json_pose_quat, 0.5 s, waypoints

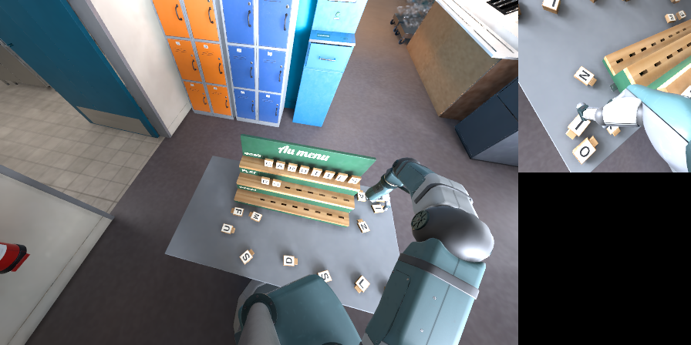R 586 350 94, 57 -17 -81, -78 21 -59, 0, tips 64 41 113, 20 42 64, 4 52 123. Base. Head 70 58. Camera -36 238 828, 18 50 -84, 94 -34 0
{"arm": {"position": [0.586, 0.350, 0.094], "rotation": [0.183, -0.577, 0.755, -0.253], "gripper": 0.000, "thumb": [0.064, 0.041, 0.113], "index": [0.020, 0.042, 0.064], "middle": [0.004, 0.052, 0.123]}, "base": [0.000, 0.000, 0.000], "head": [1.220, 1.005]}

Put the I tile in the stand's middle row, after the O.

{"arm": {"position": [0.595, 0.360, 0.056], "rotation": [0.189, -0.575, 0.755, -0.254], "thumb": [0.063, 0.041, 0.113], "middle": [0.005, 0.052, 0.123]}, "head": [1.218, 1.005]}
